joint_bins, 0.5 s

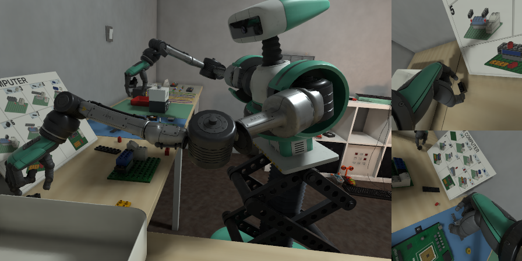R joints 109 72 -75 108 89 -71 13, 559 -266 188, -1 0 -100, 91 42 -1, 25, tips 15 19 124, 15 74 125, 6 44 74, -10 40 66, -21 39 60. L joints 89 25 -63 58 37 -76 55, 759 221 41, -1 0 -100, -91 -42 1, 25, tips 15 -19 124, 15 -75 125, 6 -44 74, -10 -40 66, -22 -39 60. Torso joints 132. Base. Camera 464 778 379, -15 -94 -31, -99 14 6

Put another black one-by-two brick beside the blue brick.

128 128 128 128 128 128 128 64 128 128 128 128 128 128 128 128 128 128 128 128 128 128 128 122 127 128 124 125 135 130 67 128 128 128 128 128 128 128 128 128 128 128 128 128 128 128 128 128 128 128
